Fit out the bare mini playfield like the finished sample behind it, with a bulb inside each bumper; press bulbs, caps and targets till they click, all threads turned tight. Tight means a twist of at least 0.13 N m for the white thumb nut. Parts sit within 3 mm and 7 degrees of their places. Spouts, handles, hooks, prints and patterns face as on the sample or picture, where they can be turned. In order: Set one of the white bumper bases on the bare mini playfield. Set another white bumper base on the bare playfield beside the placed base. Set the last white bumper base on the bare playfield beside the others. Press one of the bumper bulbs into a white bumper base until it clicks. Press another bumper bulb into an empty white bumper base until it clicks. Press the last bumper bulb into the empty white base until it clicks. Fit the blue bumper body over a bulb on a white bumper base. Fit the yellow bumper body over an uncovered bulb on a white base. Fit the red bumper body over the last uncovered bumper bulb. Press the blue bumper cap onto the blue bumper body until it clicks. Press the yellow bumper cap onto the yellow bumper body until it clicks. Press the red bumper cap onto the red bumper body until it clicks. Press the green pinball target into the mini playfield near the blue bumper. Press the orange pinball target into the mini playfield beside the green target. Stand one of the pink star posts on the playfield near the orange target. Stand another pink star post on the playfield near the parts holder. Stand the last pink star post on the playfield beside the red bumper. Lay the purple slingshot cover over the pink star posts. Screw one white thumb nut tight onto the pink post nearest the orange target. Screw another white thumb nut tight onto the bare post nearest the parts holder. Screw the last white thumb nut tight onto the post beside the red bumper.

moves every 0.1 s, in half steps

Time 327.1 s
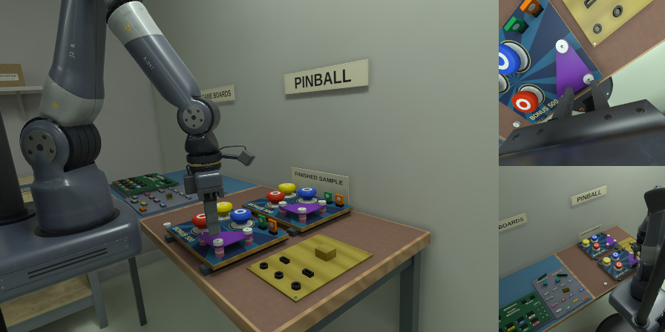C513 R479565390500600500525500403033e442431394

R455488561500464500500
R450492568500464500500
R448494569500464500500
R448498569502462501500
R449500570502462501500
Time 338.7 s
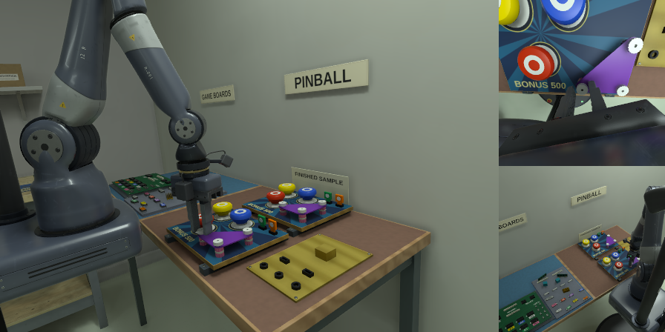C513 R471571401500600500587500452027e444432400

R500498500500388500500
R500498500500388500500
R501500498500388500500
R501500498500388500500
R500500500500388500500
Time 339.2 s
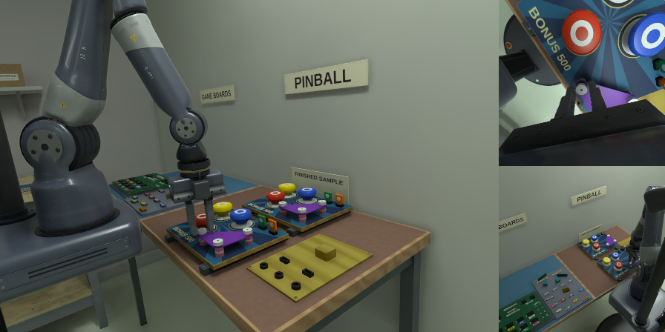C513 R471571401500600500586500552027e444432400

R500500500500388500500
R500500500500388500500
R498498499501404498473
R498498499501482498500
R500500500500566500500
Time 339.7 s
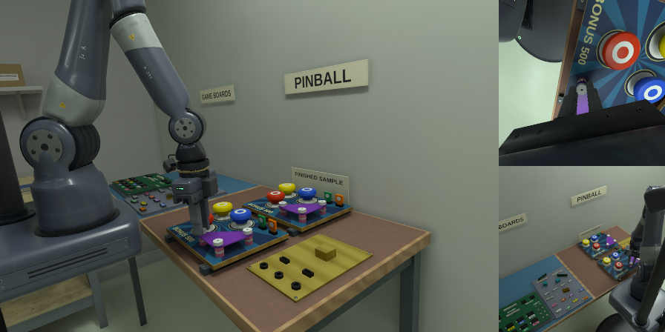C513 R471570401500600500537499593020e444432400

R500500500500604500500
R500500500500612500500
R500500500500612500500
R500500500500612500500
R500500500500612500500
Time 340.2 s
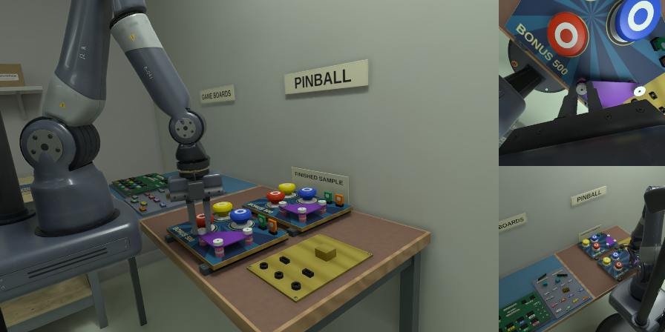C513 R471571401500600500598500518019e444432400

R500500500500612500500
R500500500500612500500
R500500500502612501500
R500500500502612501500
R500500500500610500500
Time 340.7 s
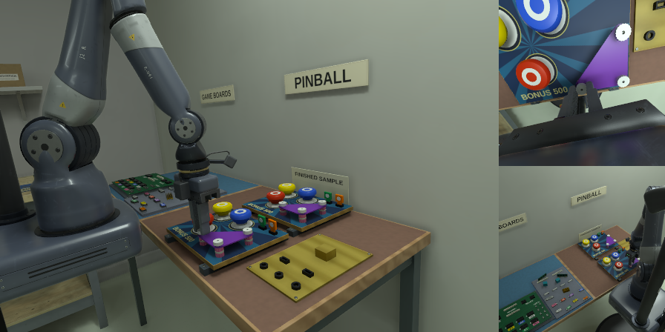C513 R471571401500600500565500424019e444432400

R500500500500612500500
R500500500502610501500
R500500500502610501500
R500500500502612501500
R500500500502612501500
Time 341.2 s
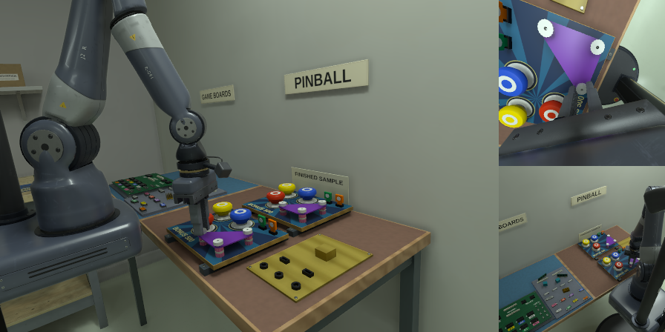C513 R471571401500600499457499410019e444432400

R500500500503610499500
R500500500503610499500
R500500500501612498500
R500500500501612498500
R500500500501612498500
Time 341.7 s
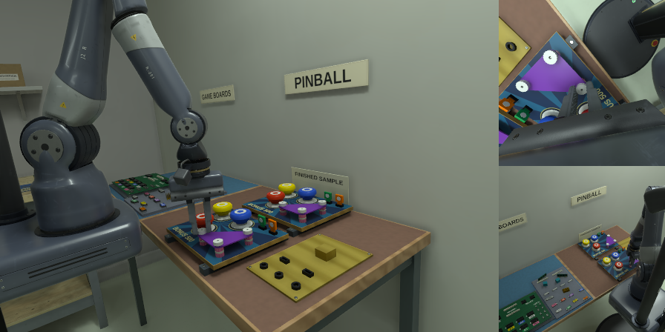C513 R471571401499600500400499491019e444432400

R500500500501612498500
R500500500501610498500
R500500500499612497500
R500500500499612497500
R500500500499612497500
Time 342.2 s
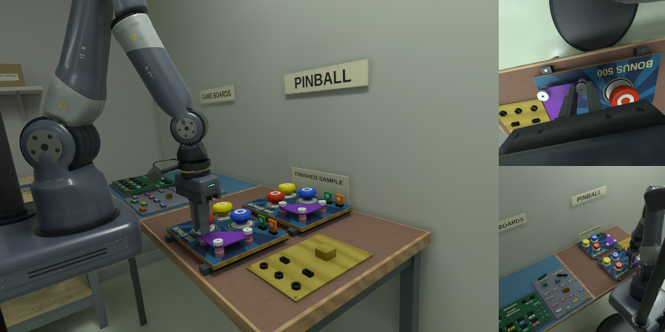C513 R471571401499600501443498582019e444432400

R500500500497604497500
R500500500497564497500
hold
hold
R500500500498500499500
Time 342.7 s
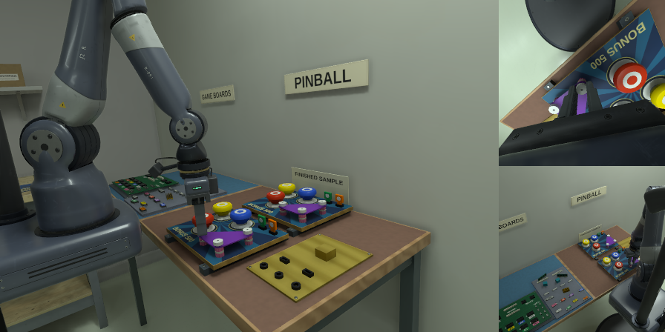C513 R471571401499600501478499598019e444432400

hold
hold
R500500500499452497510
R500500500499406497508
R500500500498388499500
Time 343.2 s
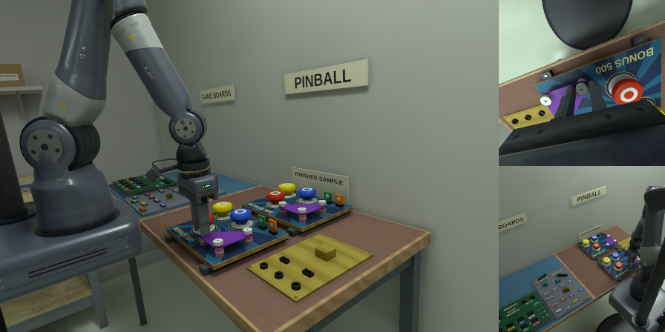C513 R471571401500600500439500579027e444432400

R500500500500388500500
R500500500500390500500
R500498500500390500500
R500498500500388500500
R501500498500388500500
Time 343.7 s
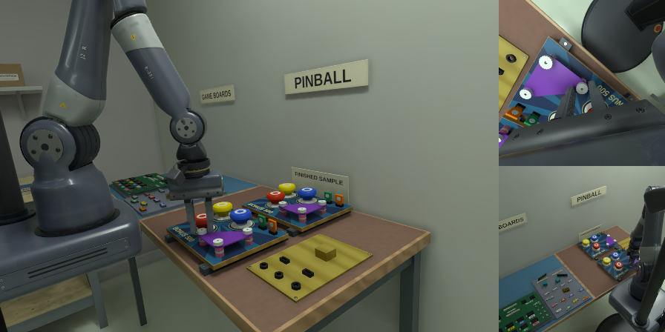C513 R471571401500600500401500486027e444432400

R498500499500388500500
R498500499500390500500
R500500500500390500500
R500500500500388500500
R500500500500388500500
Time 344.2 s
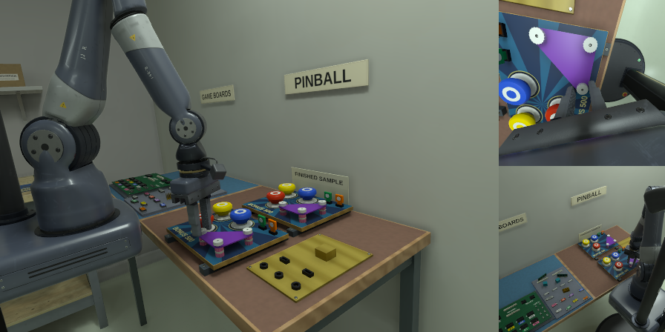C513 R471571401500600500461500408027e444432400

R498500499500388500500
R500500500500388500500
R500498500500388500500
R501498498500388500500
R501500498499388502500
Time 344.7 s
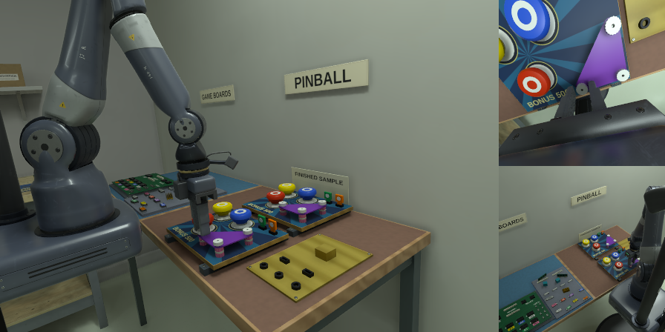C513 R471571401501600500552500415027e444432400

R500500500499388502500
R499500502500388500500
R498500499501390498500
R498500499500390500500
R500498500500388500500
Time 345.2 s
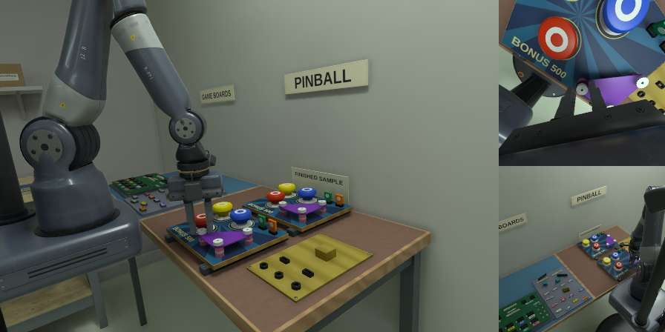C513 R471571401500600500599500512027e444432400

R500500500500388500500
R499500497500388500500
R499500497500388500500
R500498500500388500500
R500500500500402500473
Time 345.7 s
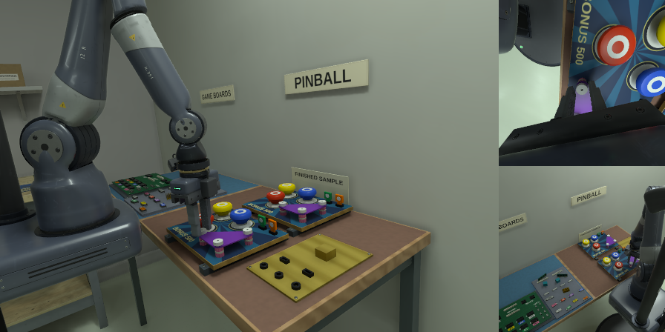C513 R471571401500600500540500591027e444432400

R500500500500482500500
R500500500500564500500
R500498500500604500500
R500498500500612500500
R500498500500612500500
